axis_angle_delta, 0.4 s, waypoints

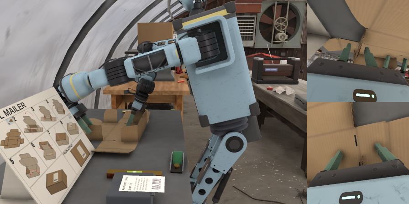R 398 -48 18, 41 4 -91, 9 -100 0, 100. L 511 211 56, -63 -3 -78, 4 -100 0, 40. Base. Camera 46 1244 446, 17 -96 -24, -98 -17 0

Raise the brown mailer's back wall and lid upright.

right position: -0.3 -0.2 -1.3; rotation: -0.02 -0.94 0.35 1.0; gripper: 10.0
left position: 0.1 -0.8 -0.7; rotation: 0.68 -0.73 0.02 0.6; gripper: 0.0
base: 0.0 0.0 0.0
